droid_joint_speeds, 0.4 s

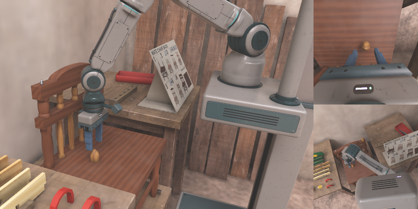R joints -37 60 -2 94 4 27 34, 496 315 792, 0 0 -100, 2 100 0, 52. Torso joints 600. Base. Camera 109 996 1255, 24 -90 -38, -96 -29 8

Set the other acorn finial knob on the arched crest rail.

[0.00, 0.18, 0.01, -0.09, 0.01, -0.09, 0.00, 0.53, 0.000, 0.000, 0.000, 0.000]
